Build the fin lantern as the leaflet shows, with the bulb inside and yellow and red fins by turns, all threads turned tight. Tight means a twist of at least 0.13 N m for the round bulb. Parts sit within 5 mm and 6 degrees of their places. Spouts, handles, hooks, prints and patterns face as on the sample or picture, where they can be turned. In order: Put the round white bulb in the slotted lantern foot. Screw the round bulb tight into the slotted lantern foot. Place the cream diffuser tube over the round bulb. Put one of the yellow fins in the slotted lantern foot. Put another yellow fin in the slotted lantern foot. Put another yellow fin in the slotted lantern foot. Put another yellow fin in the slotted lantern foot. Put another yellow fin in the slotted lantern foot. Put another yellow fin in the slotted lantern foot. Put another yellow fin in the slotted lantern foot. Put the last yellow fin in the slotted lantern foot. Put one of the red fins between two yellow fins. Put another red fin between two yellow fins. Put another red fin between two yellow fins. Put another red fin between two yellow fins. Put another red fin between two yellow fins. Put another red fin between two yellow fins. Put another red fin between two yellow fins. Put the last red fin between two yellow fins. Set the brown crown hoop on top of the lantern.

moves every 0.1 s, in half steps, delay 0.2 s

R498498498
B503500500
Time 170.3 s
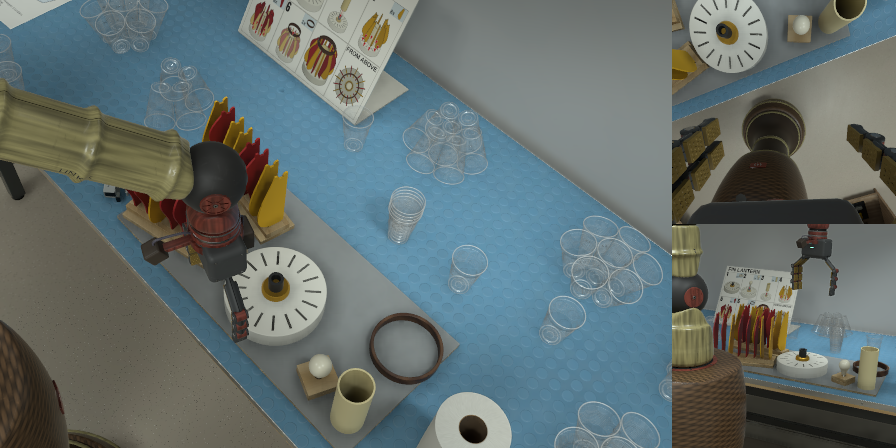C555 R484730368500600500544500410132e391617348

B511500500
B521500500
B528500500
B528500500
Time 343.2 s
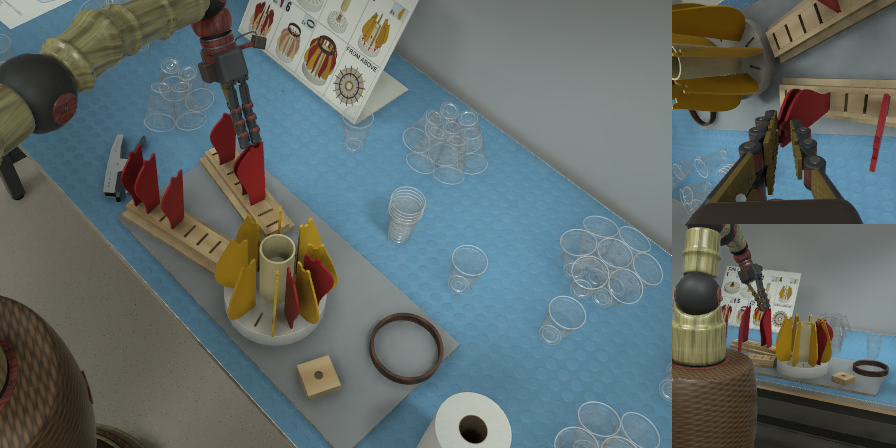C555 R484764481529587459450550571014e416684417

R494502501508500506500
R499496494500500500500
hold
hold
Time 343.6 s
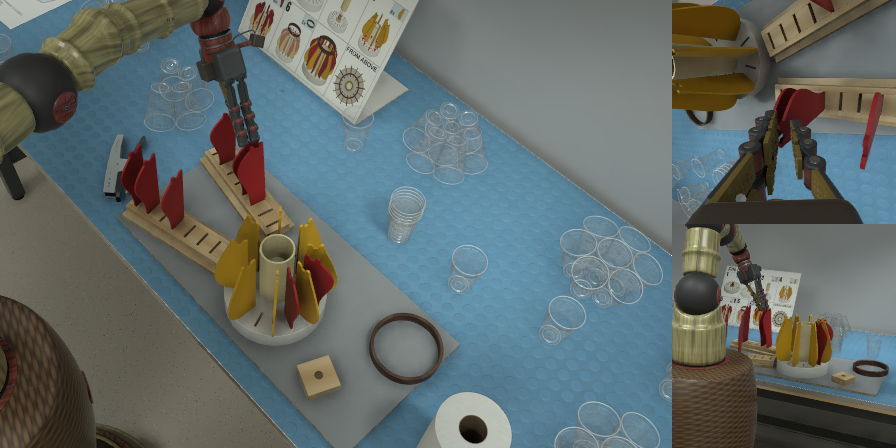C555 R483765482528588461450548572014e416684418

hold
R499494496
hold
hold
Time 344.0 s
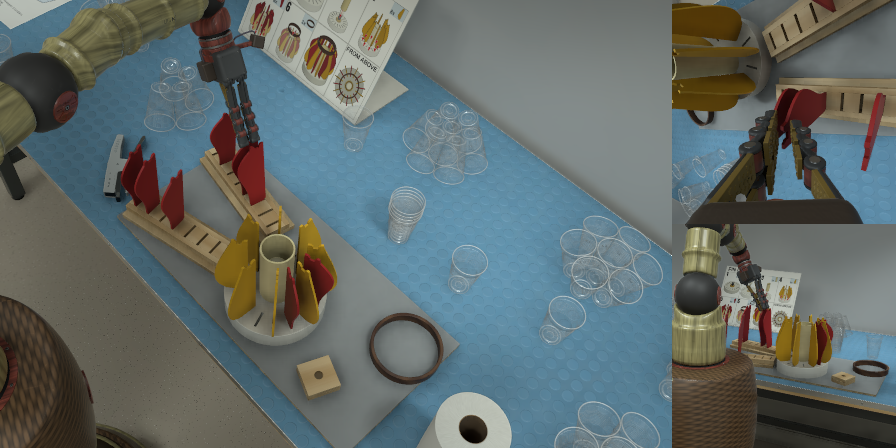C555 R483765482529587459450550571014e416684418

R499494496
R499488496
R499486496
hold
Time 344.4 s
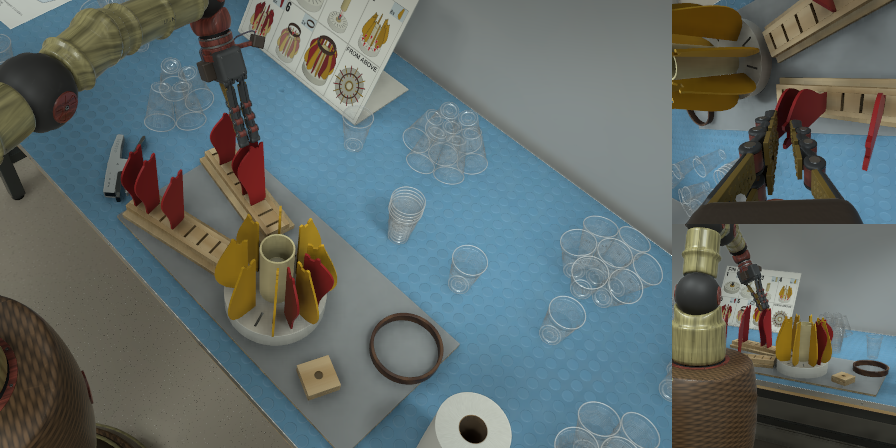C555 R483765482529587459450550571014e416684418

hold
hold
R498496498505500503500
R498494498510500506500
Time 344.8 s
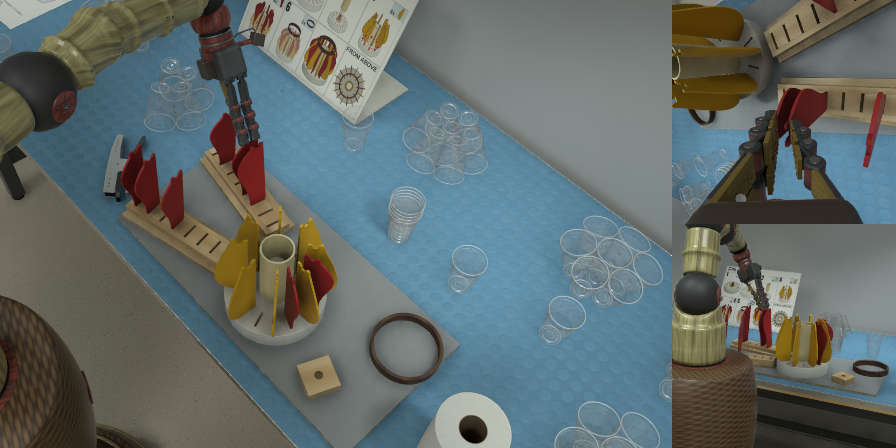C555 R483764482529587459450550571014e416683418

R498492498514500509500
R497492497520500514500
R496490499525500519500
R496488499529500520500
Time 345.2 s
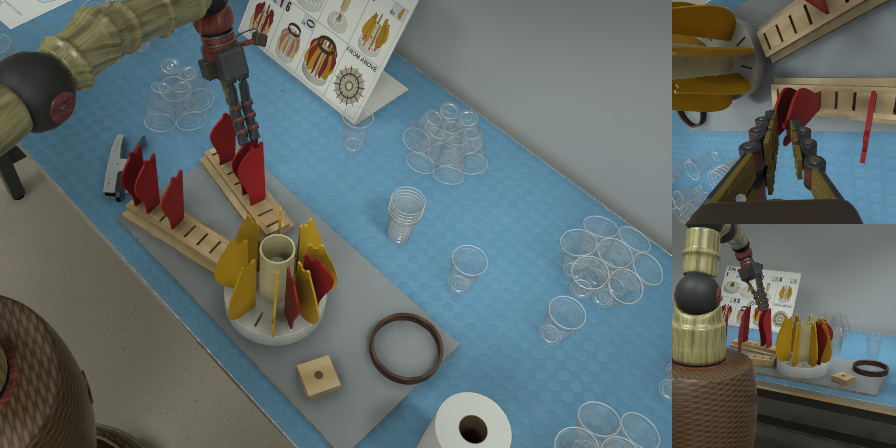C555 R483763482525590465448543574014e416681415

R496490501532500522500
R496488501532502522500
R496490501527502519500
R498490500522500516500
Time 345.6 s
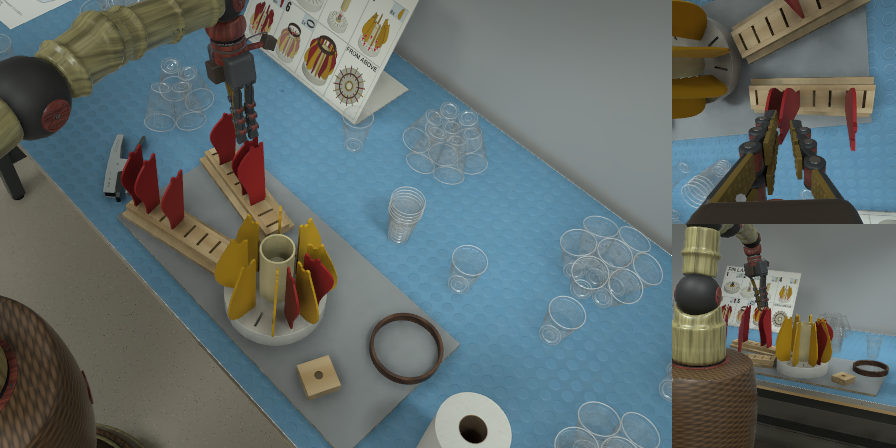C555 R483762483510599487444516581014e418675405

R496494499517500513500
R498492498512500508500
hold
R499496496502500502500
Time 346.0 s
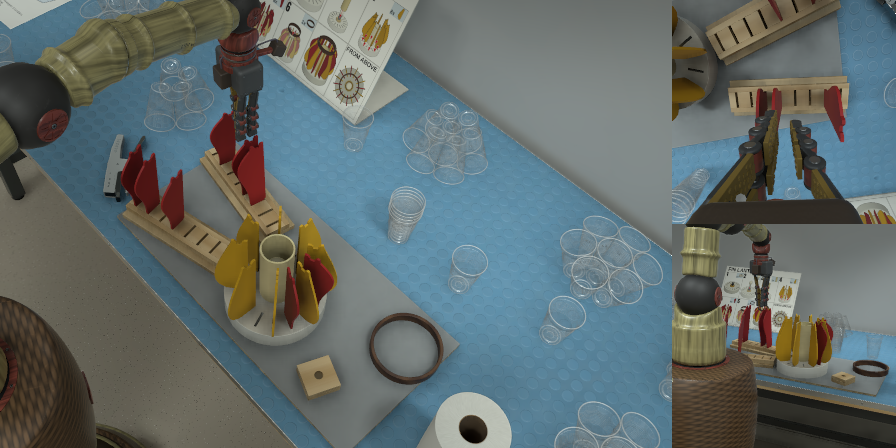C555 R482761483501600499443501582014e419673401

hold
hold
hold
R497494497500500500536
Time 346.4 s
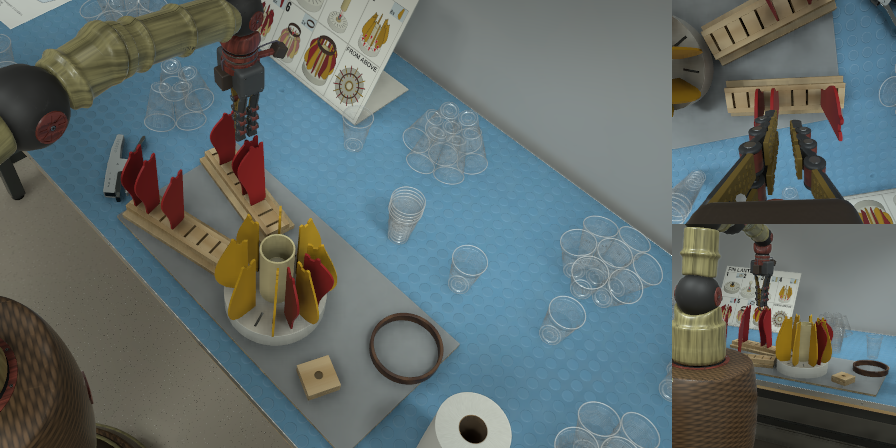C555 R482761483501600500443500582014e419673400

hold
hold
hold
hold
hold
